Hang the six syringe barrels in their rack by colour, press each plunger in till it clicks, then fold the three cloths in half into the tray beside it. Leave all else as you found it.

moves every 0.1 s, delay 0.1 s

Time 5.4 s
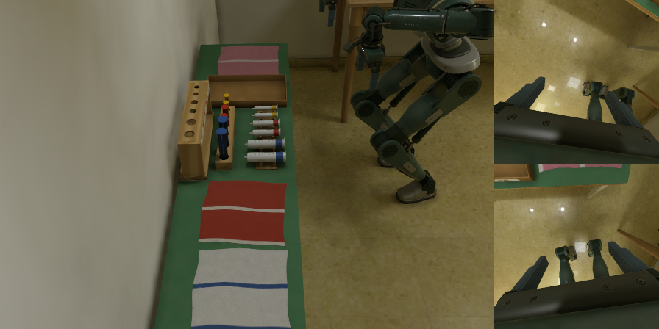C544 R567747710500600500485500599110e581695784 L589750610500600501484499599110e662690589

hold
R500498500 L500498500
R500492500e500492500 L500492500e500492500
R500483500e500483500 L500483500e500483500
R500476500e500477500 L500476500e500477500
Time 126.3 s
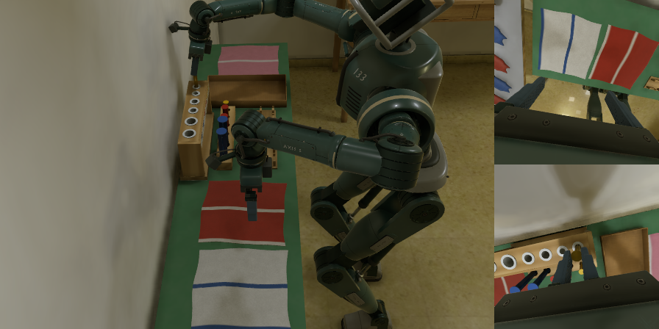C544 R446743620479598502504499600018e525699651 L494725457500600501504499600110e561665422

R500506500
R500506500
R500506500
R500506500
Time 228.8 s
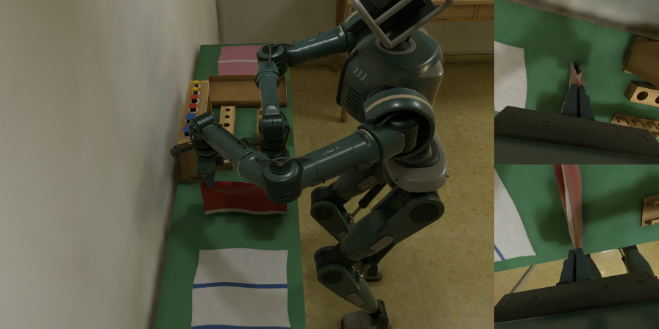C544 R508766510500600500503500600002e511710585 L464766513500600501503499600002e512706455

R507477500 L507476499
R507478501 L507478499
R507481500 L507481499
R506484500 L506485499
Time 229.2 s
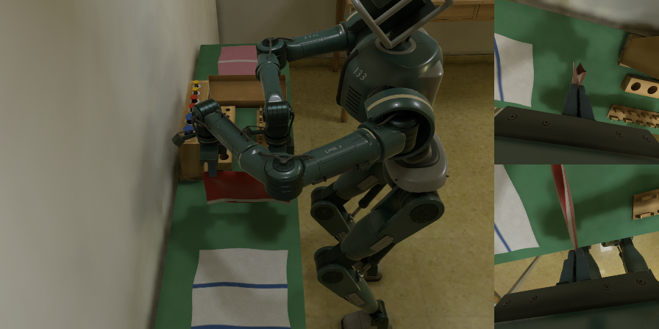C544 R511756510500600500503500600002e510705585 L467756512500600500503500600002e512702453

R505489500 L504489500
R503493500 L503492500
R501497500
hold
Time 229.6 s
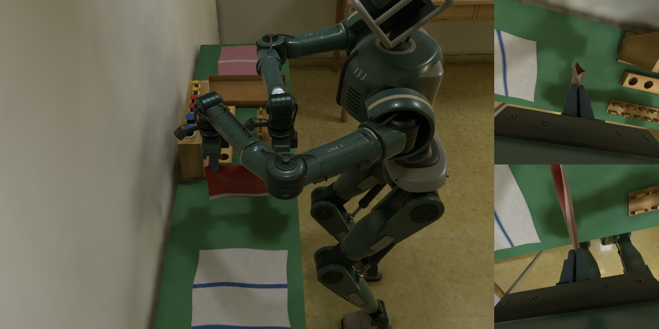C544 R513752510500600500503500600002e510703585 L468752512500600500503500600002e513701452

R500500500
hold
hold
hold
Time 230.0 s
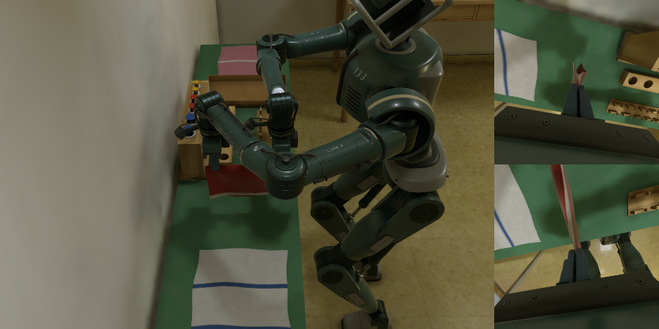C544 R513752510500600500503500600002e510703585 L468752512500600500503500600002e513701452

hold
hold
hold
hold
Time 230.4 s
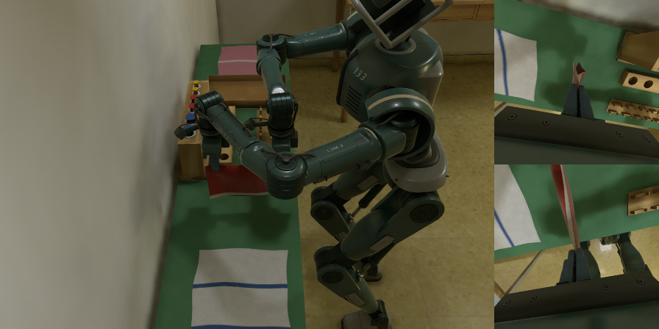C544 R513752510500600500503500600002e510703585 L468752512500600500503500600002e513701452

hold
B500497500
B500494500
B500491500
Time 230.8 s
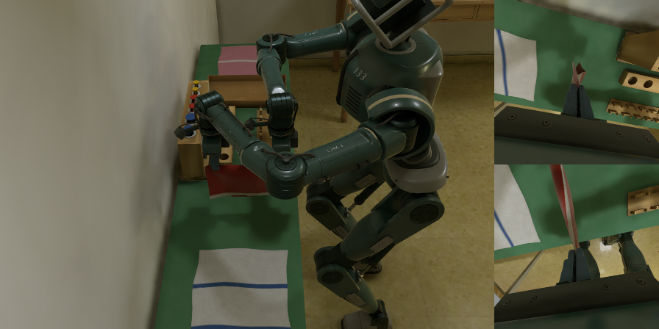C544 R513752510500600501503499600002e510703585 L468752513500600500503500600002e513701453

B500489500
B500486500
B501483500
B501480500
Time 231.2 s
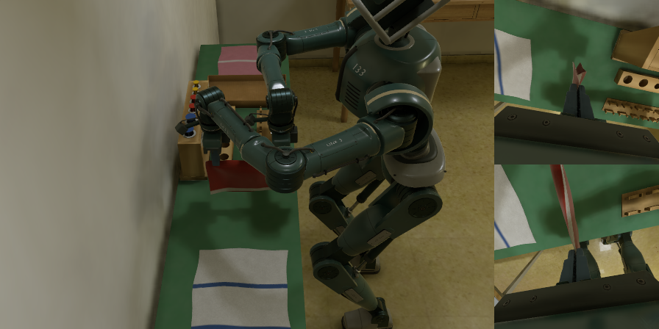C544 R513752517500600500503499600002e510703591 L469752519500600500503500600002e513701459

B500478500
B500476500
B500473500
B501471500
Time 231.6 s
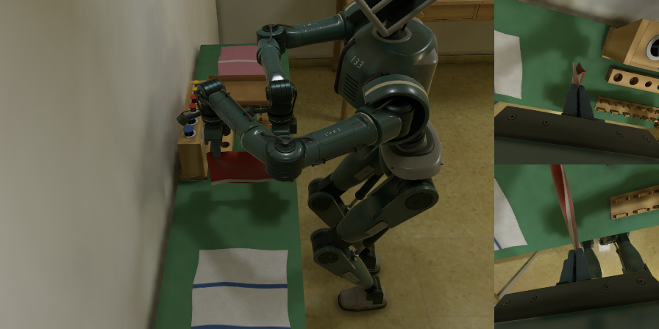C544 R513752527500600501503499600002e511703602 L469752529500600500503500600002e513701469

B501469500
B501468500
B500466500
B500464500
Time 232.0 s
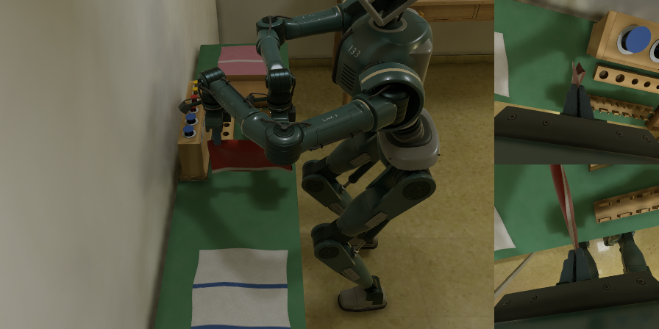C544 R513752539500600500503500600002e511703612 L469752541500600500503500600002e513701479

B501462500
B501461500
B501461500
B501460501
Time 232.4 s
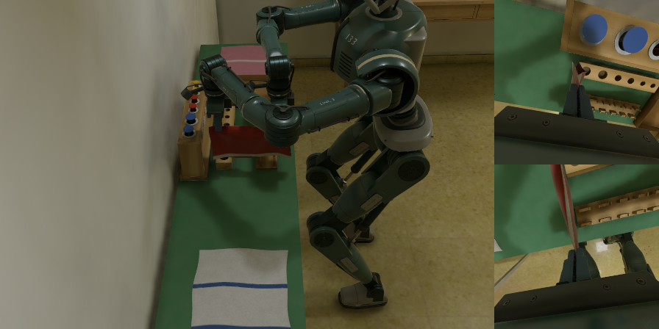C544 R514752555501600500503500600002e511703627 L469752557500600500503500600002e513701495

B501460501
B500459500
B500459500
B501459500
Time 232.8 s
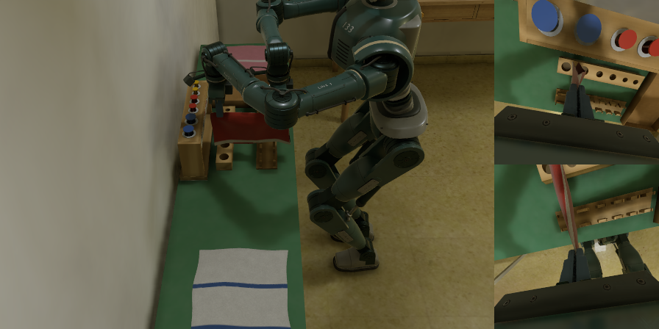C544 R514752574500600500503500600002e512703649 L470752576500600500503500600002e514701516

B501459500
B501460500
B501461500
B501462500
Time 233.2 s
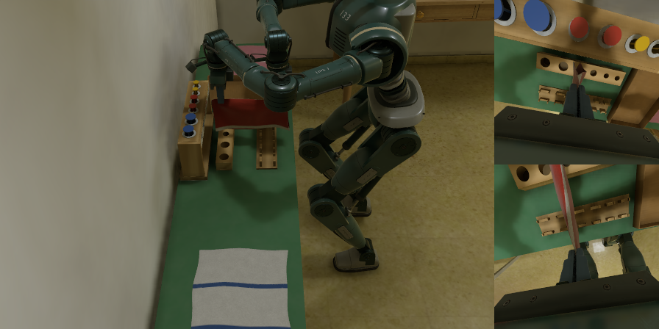C544 R514752591500600500503500600002e512703666 L470752593500600500503500600002e514701533

B500463500
B500464500
B500466500
B501467500
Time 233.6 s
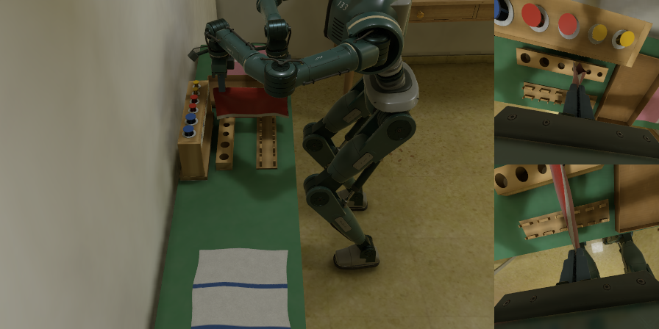C544 R515752606500600500503500600002e512703681 L470752609500600500503500600002e515701549

B501469500
B501472500
B500474500
L500500499 B500476500
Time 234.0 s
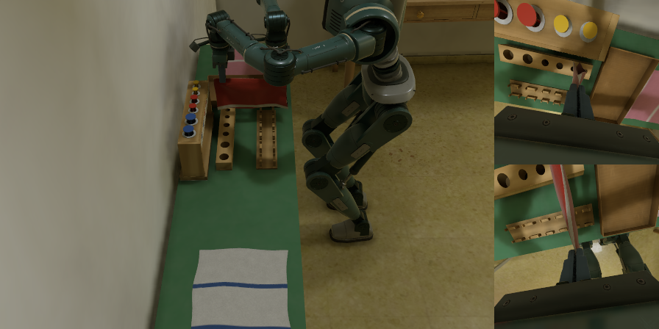C544 R515752619500600500503500600002e512703693 L471752621500600500503500600002e515701561

B500478500
B501481500
B501484500
B500487500
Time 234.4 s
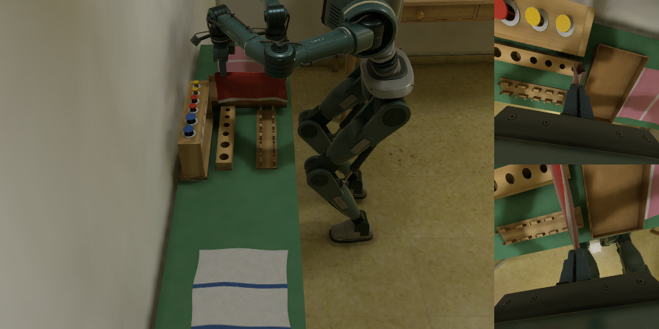C544 R515752626500600500503500600002e513703700 L471752629500600500503500600002e515701568

B500490500
B500492500
B500495500
hold
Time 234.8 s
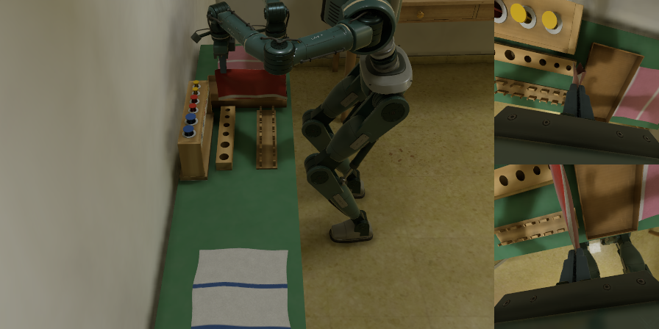C544 R515752631501600500503500600002e513703705 L471752633500600500503500600002e515701573

hold
hold
hold
hold
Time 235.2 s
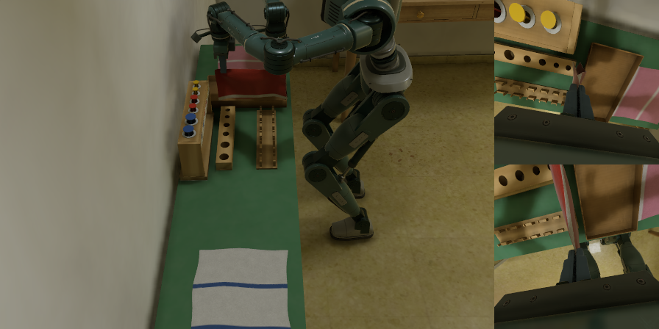C544 R515752630500600500503500600002e513703705 L471752633500600500503500600002e515701573

hold
hold
hold
hold
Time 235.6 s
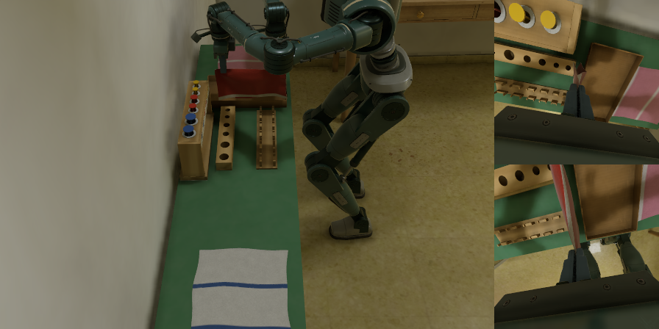C544 R515752631500600500503500600002e513703705 L471752633500600500503500600002e515701573

hold
hold
hold
hold
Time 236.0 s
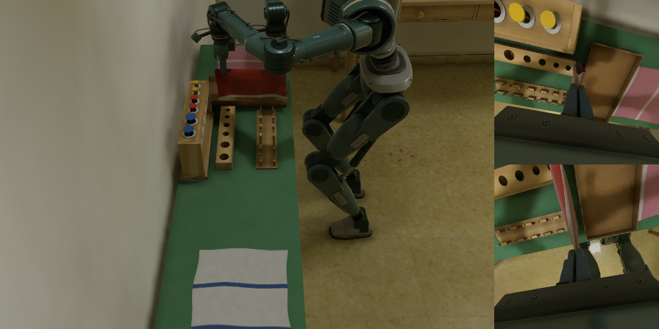C544 R515752631500600500503500600002e513703705 L471752633500600500503500600002e515701573

hold
R500501502 L500501502
R499503503 L499503503
R498506506 L498506506
R497507508 L497507508
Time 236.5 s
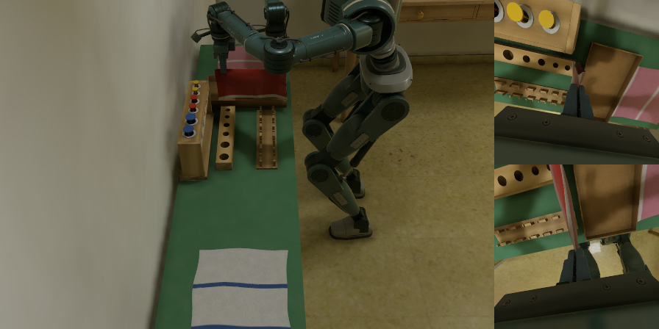C544 R515752631500600500503500600002e513704706 L471752633500600500503500600002e515701573

R495509510 L495509510
R493510510 L494510511
R493511511 L493511512
R493510512 L493510511
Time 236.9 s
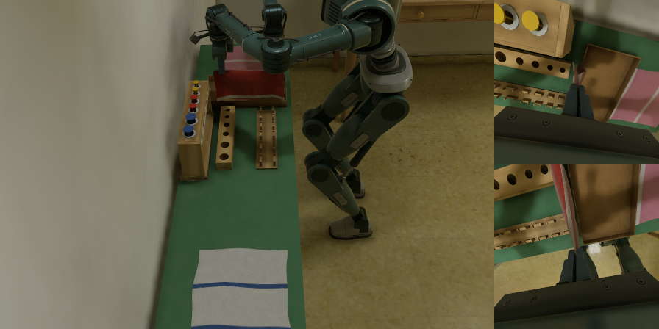C544 R513756635500600500503500600002e512706711 L468757638500600500503500600002e512703579

R494510512 L494510511
R495511511 L495511512
R497511511499500500500 L497511512
R499511512 L498511512499500501500
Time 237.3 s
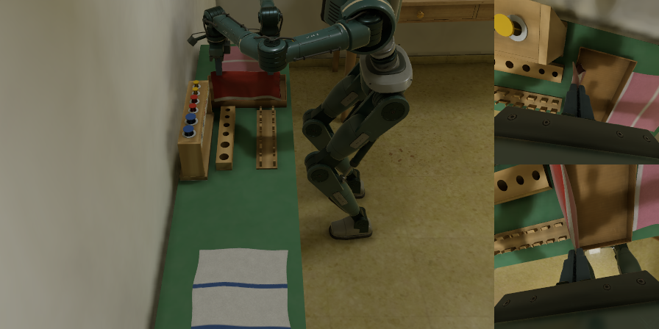C544 R510760640501600500503500600002e511708715 L466761642500600500503500600002e511705583

R500512512498500500500 L500512512498500501500
R500512512497500500500 L501512512497500500500
R501511512497500500500 L501511512497500500500
R501511512497500500500 L500511512497500501500
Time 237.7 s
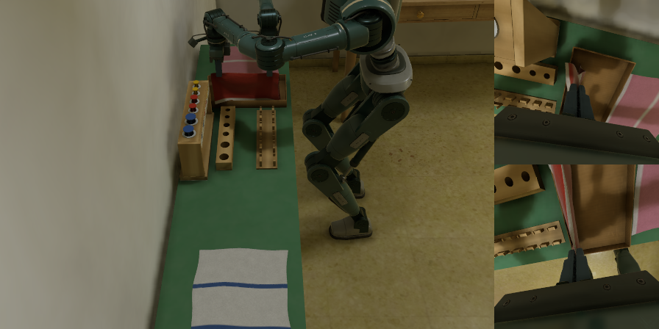C544 R510766646500600497503503600002e511712723 L466766648500600497503503600002e509708590

R501511511496500500500 L500511511496500501500
R500511512496500501500 L501511511496500500500
R501511512496500501500 L501511512496500500500
R501511511496500500500 L501511512496500501500
